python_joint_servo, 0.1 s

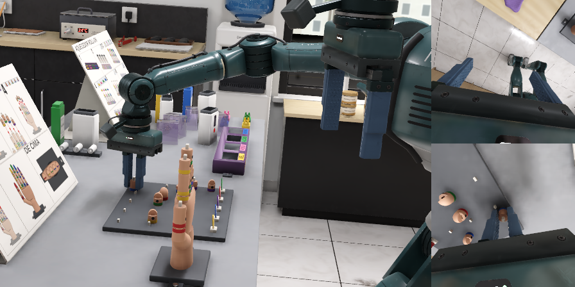R joints 83 46 -98 65 91 -77 -38, 560 -360 30, -1 0 -100, 84 -55 0, 17. L joints -15 124 33 105 126 -93 31, 379 340 332, 0 0 -100, 0 -100 0, 110. Torso joints 361. Base. Camera 684 1033 512, -20 -94 -27, -98 19 7
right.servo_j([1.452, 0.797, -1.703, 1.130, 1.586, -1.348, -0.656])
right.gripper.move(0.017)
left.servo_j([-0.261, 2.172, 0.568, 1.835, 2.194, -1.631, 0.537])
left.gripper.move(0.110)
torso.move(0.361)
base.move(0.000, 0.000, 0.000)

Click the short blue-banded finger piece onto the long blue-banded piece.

right.servo_j([1.455, 0.798, -1.701, 1.133, 1.586, -1.352, -0.655])
right.gripper.move(0.000)
